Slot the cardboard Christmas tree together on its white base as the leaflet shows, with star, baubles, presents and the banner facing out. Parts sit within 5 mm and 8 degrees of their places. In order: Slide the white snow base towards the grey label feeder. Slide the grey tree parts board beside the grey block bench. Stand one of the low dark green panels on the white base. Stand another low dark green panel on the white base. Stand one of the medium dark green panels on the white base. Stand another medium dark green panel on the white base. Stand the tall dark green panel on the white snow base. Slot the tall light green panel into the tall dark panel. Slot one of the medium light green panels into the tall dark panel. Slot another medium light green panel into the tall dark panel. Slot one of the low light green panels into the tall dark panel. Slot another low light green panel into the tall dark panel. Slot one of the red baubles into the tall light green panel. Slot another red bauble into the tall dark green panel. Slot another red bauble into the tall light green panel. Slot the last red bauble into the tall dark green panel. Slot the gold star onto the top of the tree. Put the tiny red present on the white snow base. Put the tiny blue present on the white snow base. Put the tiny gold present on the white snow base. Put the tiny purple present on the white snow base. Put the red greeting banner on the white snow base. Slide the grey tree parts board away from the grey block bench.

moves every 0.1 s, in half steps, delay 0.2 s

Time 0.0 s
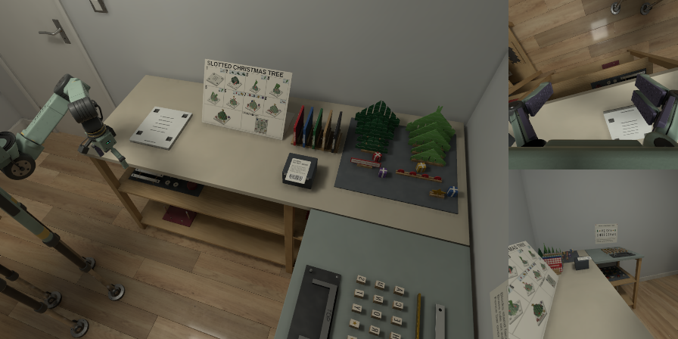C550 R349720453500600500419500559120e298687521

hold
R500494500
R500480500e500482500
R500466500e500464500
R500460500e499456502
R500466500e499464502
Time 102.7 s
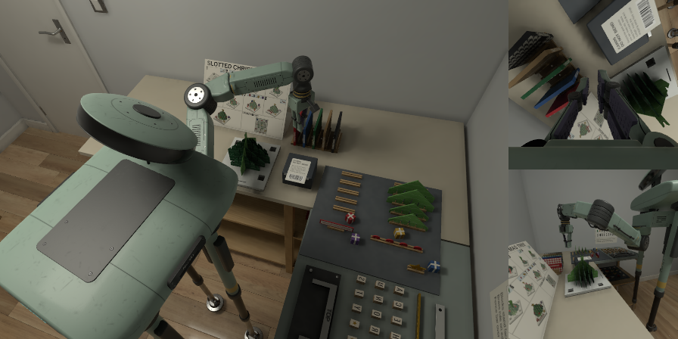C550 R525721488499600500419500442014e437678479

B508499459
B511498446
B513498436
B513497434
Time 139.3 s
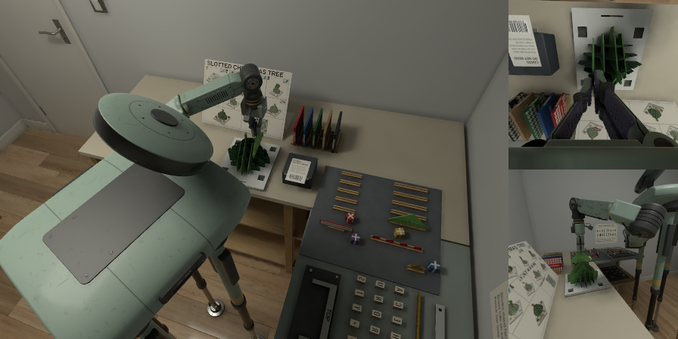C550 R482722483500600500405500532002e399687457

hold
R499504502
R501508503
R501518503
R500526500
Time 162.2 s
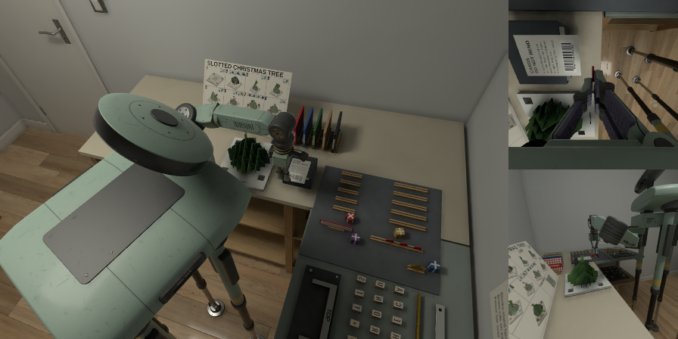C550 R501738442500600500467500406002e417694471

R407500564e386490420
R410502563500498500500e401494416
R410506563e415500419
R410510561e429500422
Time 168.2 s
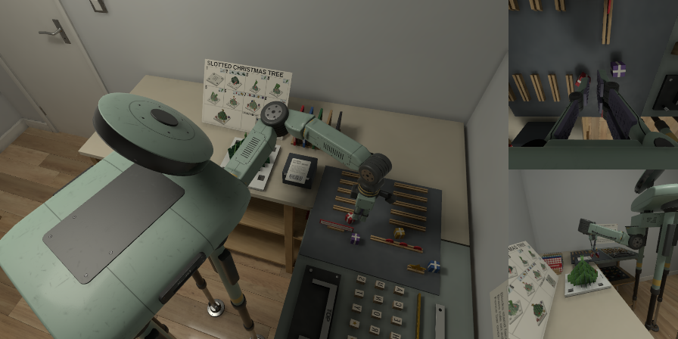C550 R574748397499600500467500406012e509690455

R576528456
R557522468
R538516481
R517510493
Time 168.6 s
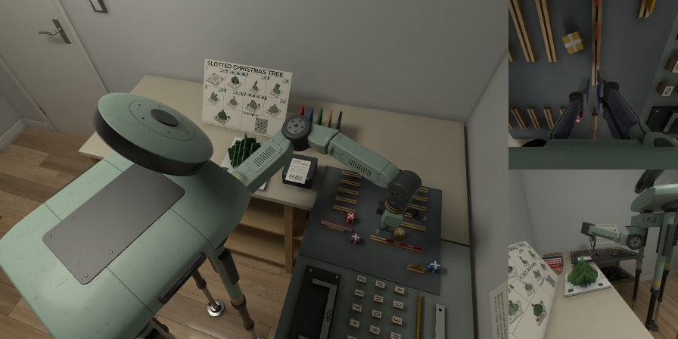C550 R589753387499600500467500406012e520693445

R506504500
hold
hold
R500508500
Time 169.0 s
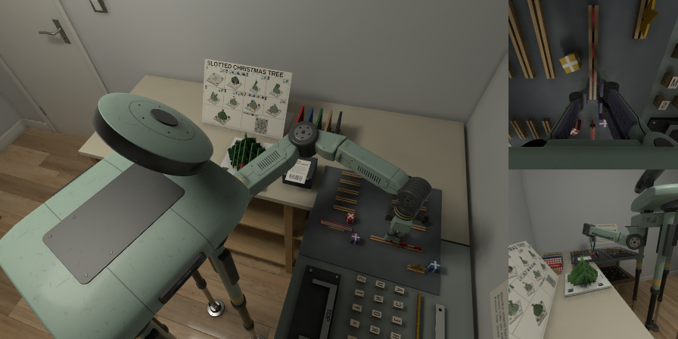C550 R594756384500600500467500406012e524695441

R500516500
R500520500
R500518500
R500516500
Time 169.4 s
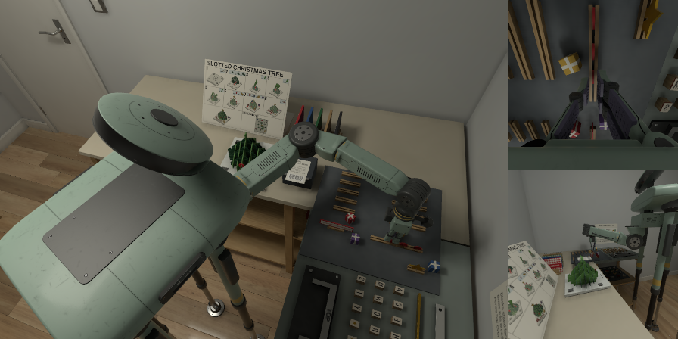C550 R594758384500600500467500406012e524695441

R500516500500502500500
R500512500
R500508500
R500504500
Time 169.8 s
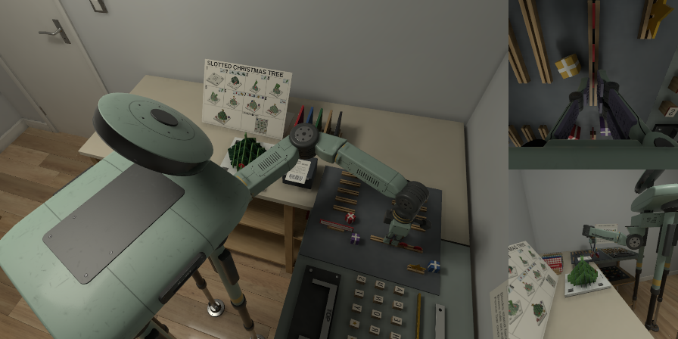C550 R594761384500600500466500406012e524697441

hold
R500500500500500500488
hold
hold
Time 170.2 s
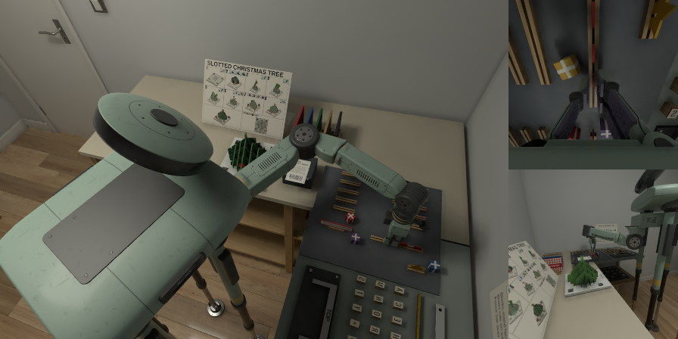C550 R594762384500600500466500406012e524698441

hold
hold
hold
hold
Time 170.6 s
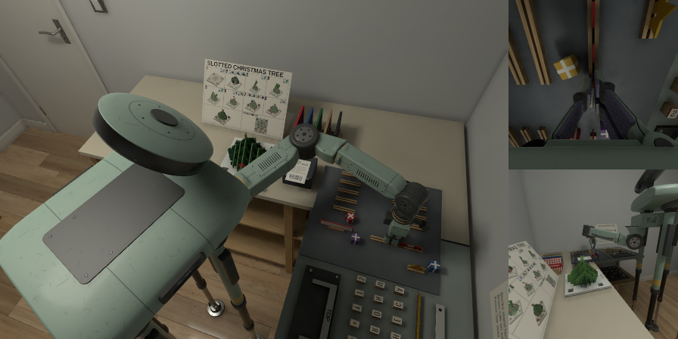C550 R594762384500600500466500406002e524698441

hold
R500488500500496500500
R497474503500492500500
R488460511500484500500
R475452519500474500500
R454444535499468502500
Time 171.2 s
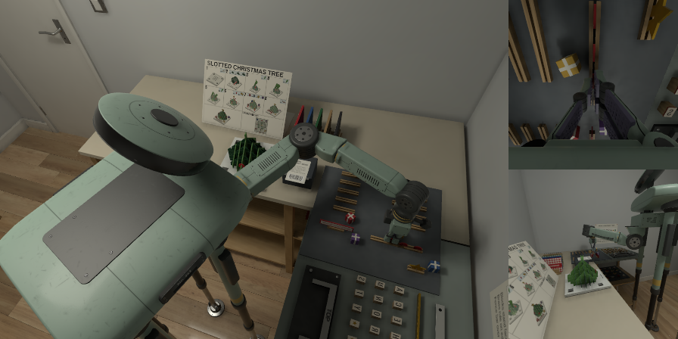C550 R594759384500600500469500405002e524696442

R437440549499468502500
R427440556499470502500
R422446558499472502500e424470557
R421452560499474502500
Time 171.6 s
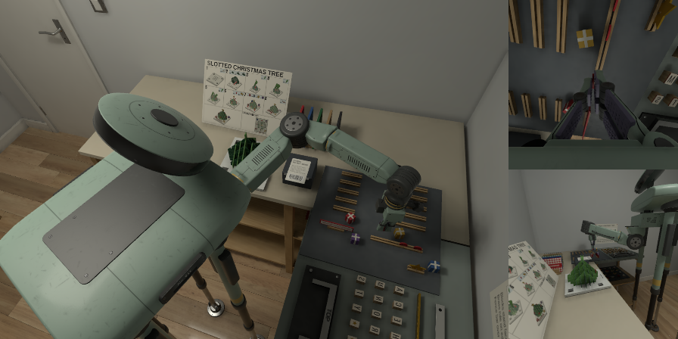C550 R585748391501600500489500401002e515689449

R420454562499476502500e421490554
R420456562499478502500e424506551
R420458564501480503500e416504548
R417462565501480503500
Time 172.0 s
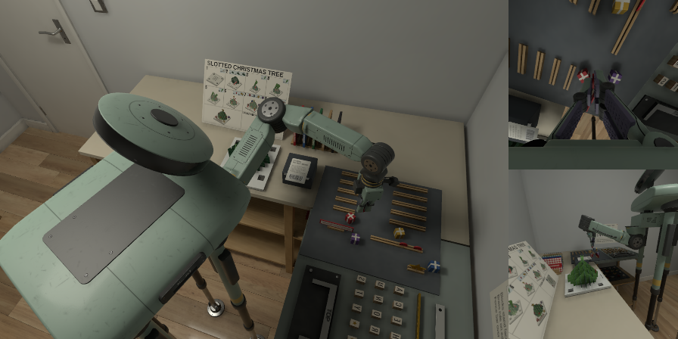C550 R568737404501600500508500400002e498683461

R415462564501480503500
R415464564499480502500
R417466565499482502500
R415468566499482502500
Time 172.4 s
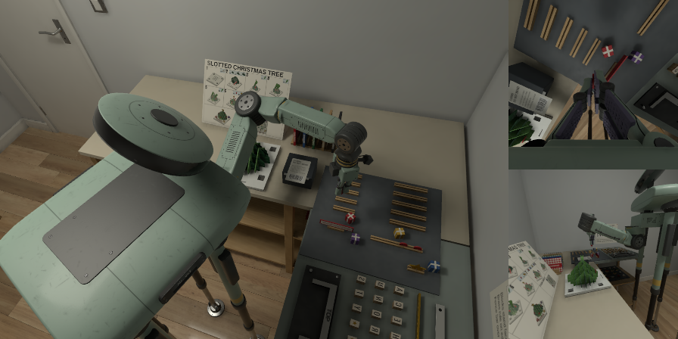C550 R549728419501600500525500403002e473682471

R415470564499482504500e394492507
R415472566499482502500e390494501
R415472566499482502500e394502496
R415476566501482503500e399512494
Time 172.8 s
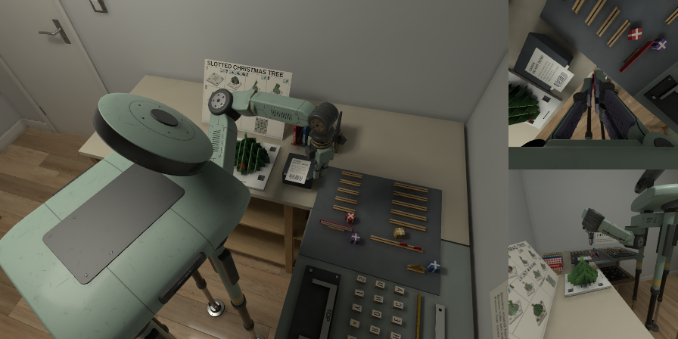C550 R533722431501600500536499407002e456681474

R412478568501480503500
R413480566499482502500e399508479
R412482568499482502500e397500468
R414484568499482502500e396486452
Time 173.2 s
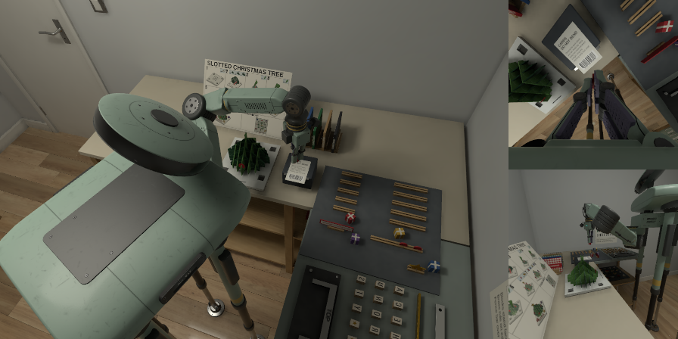C550 R515716445501600500549500413002e433683472

R412488568499480502500e405492451
R410492567502478501500e409492444
R412496568502478501500e415492440
R414502568499480502500
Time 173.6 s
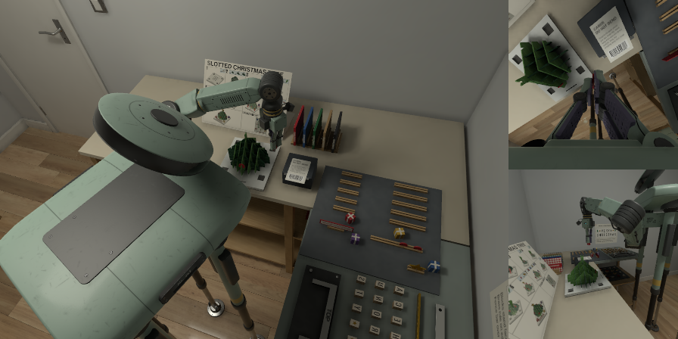C550 R497713459500600499561499420002e411682464

R411506570499478502500e436502447
R412516568502476501500e441496442
R413522566502474501500e449506451
R418536563502472501500e455524464
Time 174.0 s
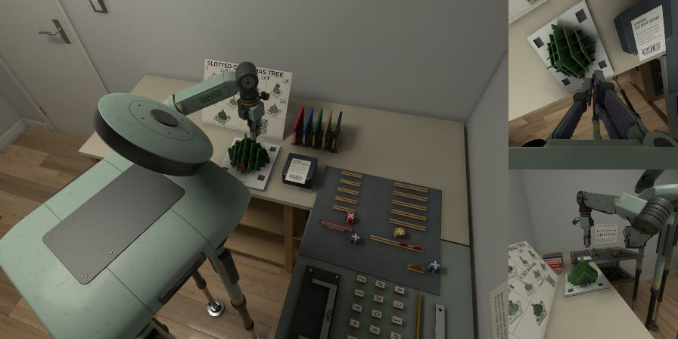C550 R478713473500600499572499431002e395683452

R423550561502470501500e460526468
R435568550502470501500e468506462
R446580541500470500500e473506468
R466586527502472501500
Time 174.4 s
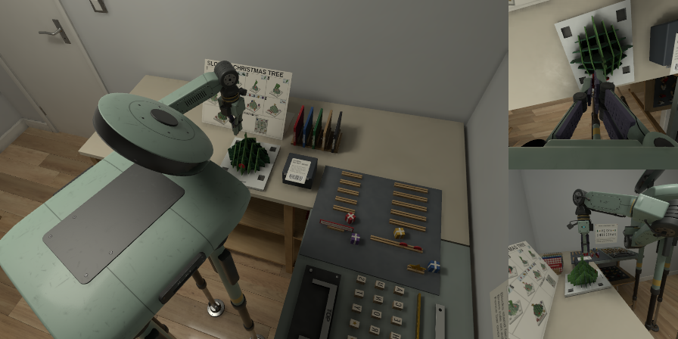C550 R460721487501600500585499447002e385686443

R482580515502478501500
R494564506502486501500
R499542502500492500500
R500522500
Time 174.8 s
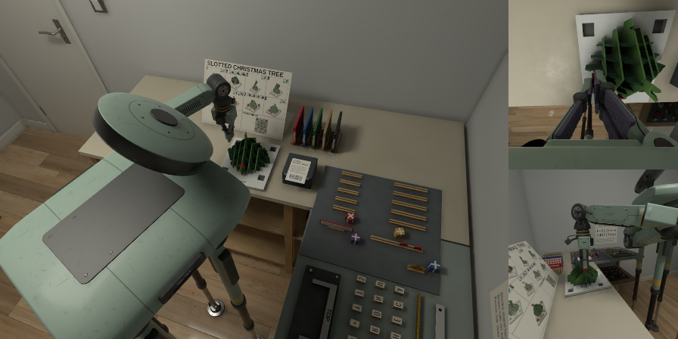C550 R452738493500600500594500465002e381690439

R500508500500500500500
hold
hold
R501502498
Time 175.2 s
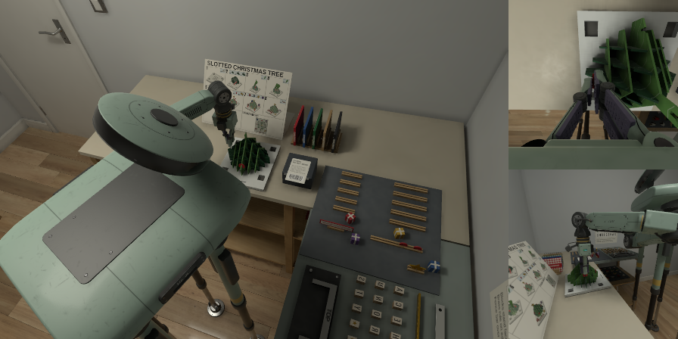C550 R452744493500600500595500468002e380692439

R500506500
R500508500
R500510500
R500510500
R500510500
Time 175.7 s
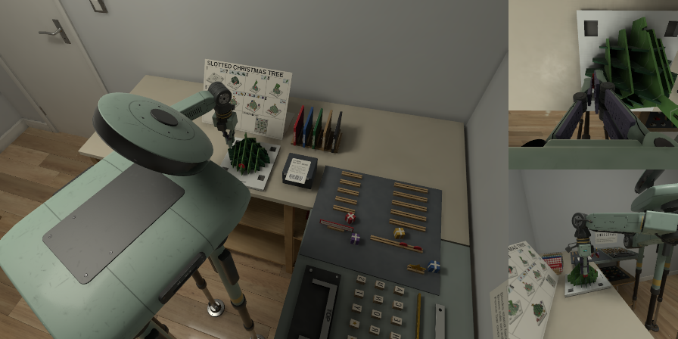C550 R452745493500600500595500468002e380692439

R500510500
R500510500
R500508500
R500508500
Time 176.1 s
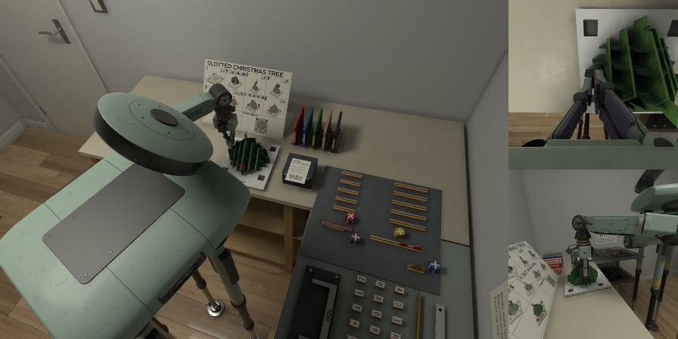C550 R452747493500600500595500468002e379694439

R500510500
R500510500
R500508500500500500510
R500504500500500500503
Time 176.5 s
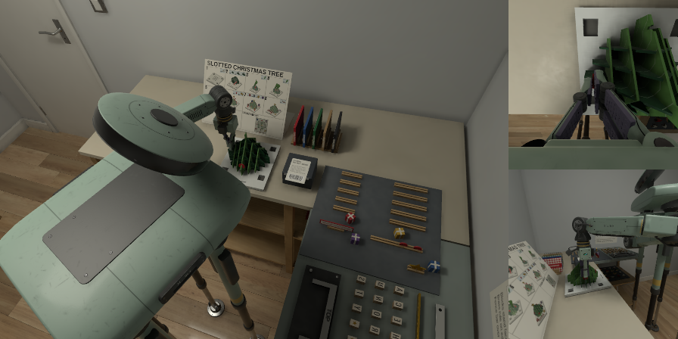C550 R452749493500600500595500468002e379694439

hold
hold
hold
hold
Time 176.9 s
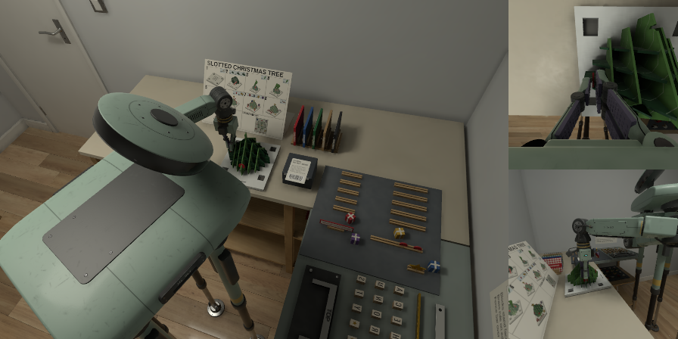C550 R452750493500600500595500468008e379695439

hold
R500482500
R500462500500502500504
R501438498500506500500
R505418497500510500500
R519408487500518500500
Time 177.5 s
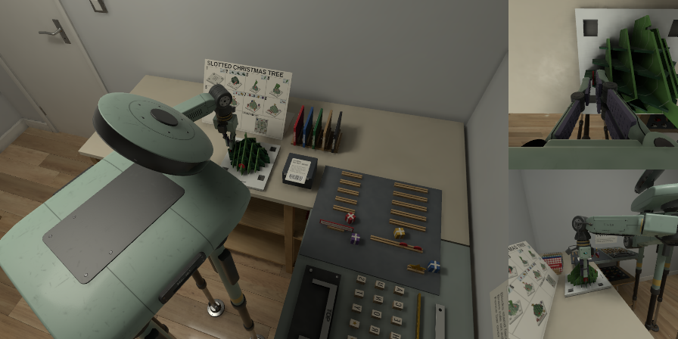C550 R452746493500600500595500467008e380693439

R534406475500526500500
R551420460500532500500
R567432451498532499500
R578454444497530501500
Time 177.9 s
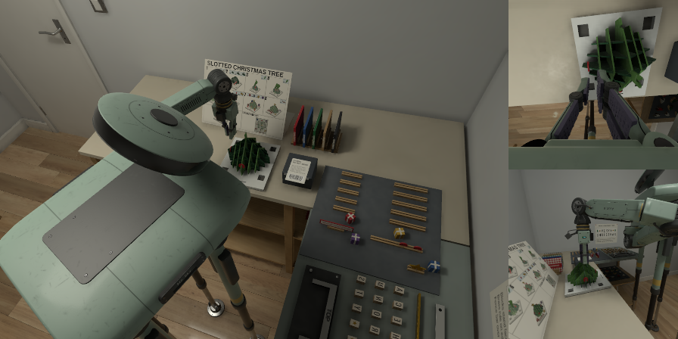C550 R455728491500600500590500456012e383685439

R586468438499528502500e545486542
R587482436500524500500e546492545
R589490437498522499500e552498551
R589498435498522499500e559492549
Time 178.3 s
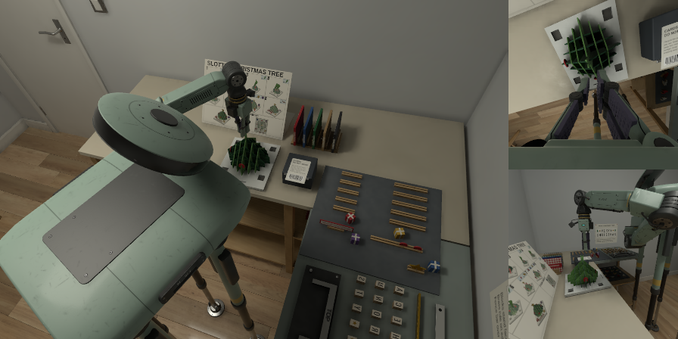C550 R471716479499600500578501437012e391679445

R589504435499522497500e564486542
R590508433499520497500e568480537
R587510436500518500500e574482537
R589514435500518500500e588504553
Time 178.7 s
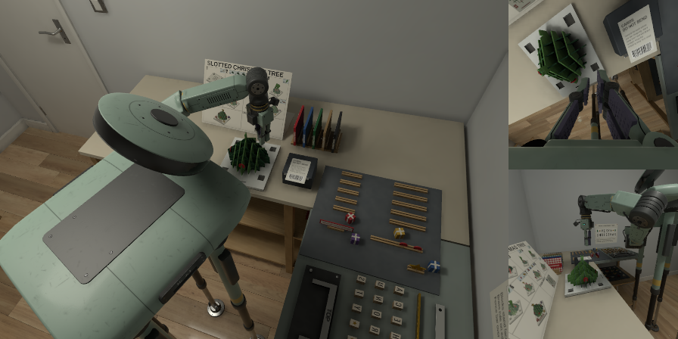C550 R492715463500600500565500424012e407675457

R589518437499518497500e593508550
R589520435499518497500e602514549
R587522434500518500500e608516542
R587524434498518499500e610510530
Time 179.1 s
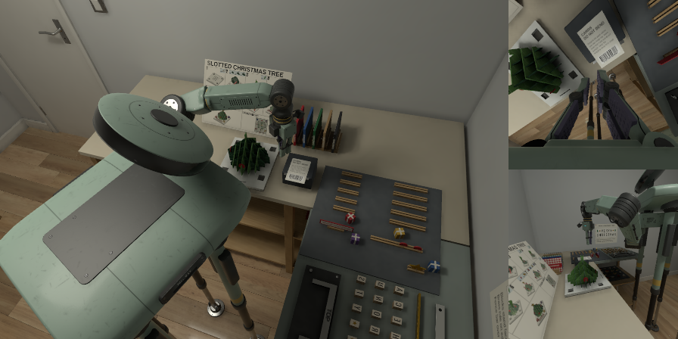C550 R509718451500600500555500417012e422675465

R586524438499518497500e611514522
R585524440501516498500e614524519
R586528438501516498500e614518506
R589530437499518497500
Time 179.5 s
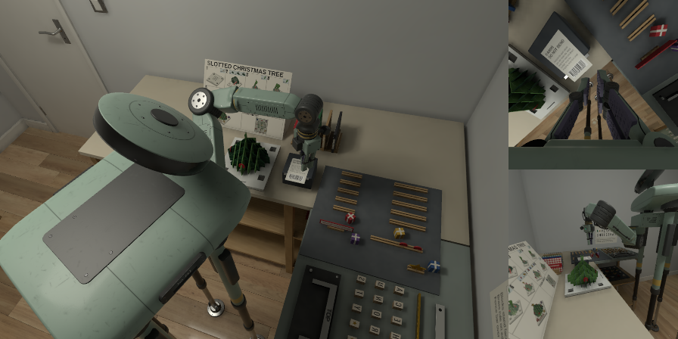C550 R527723437499600500544500410012e446677472

R587530436499518497500
R586530438501518498500
R585532440501516498500
R586534438499518497500
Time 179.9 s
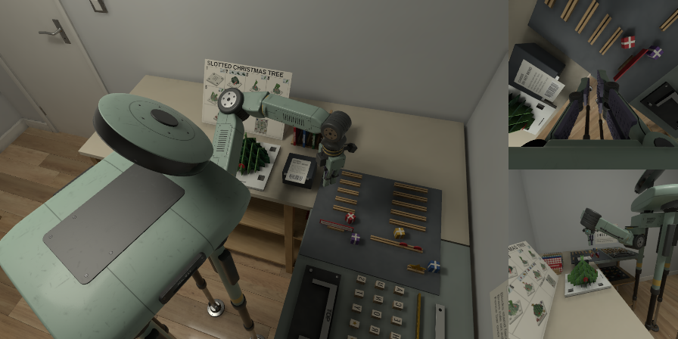C550 R546729424499600500532500405012e470680471

R584534439499518497500
R585534442501518498500
R585536440501520498500
R585538440499522497500
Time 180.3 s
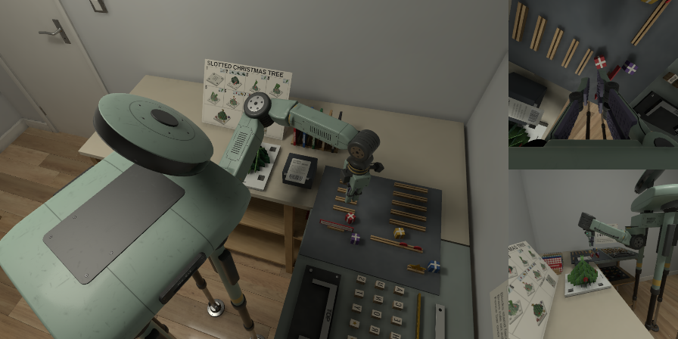C550 R563736410499600500520500402012e491682464

R585538440499522497500
R585538442501522498500
R585540442501524496500
R582542443499528496500
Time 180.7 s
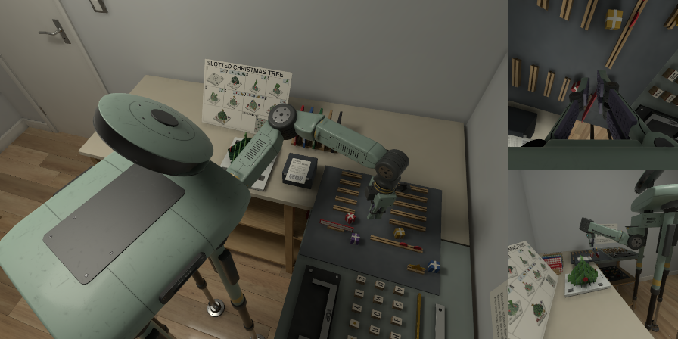C550 R581744397499600499504499400012e511687453

R577540448499532497500
R563532458501534498500
R545524473501530498500
R525514487499522497500
